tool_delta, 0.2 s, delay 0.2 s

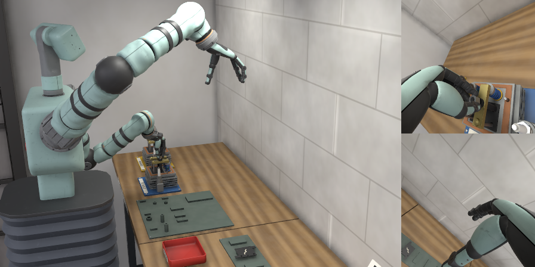R 61 292 1412, 0 100 0, 97 0 24, 81, tips 13 -10 103, 18 89 104, 3 90 105. L -193 730 1996, 0 100 0, -42 0 -91, 7, tips 13 -29 105, 21 -49 106, 5 -47 105. Base. Camera 1756, -1 30 95, 100 3 0

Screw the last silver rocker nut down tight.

R500500500 L499499500500500570493t502485495i498509497m500506497 B500500500
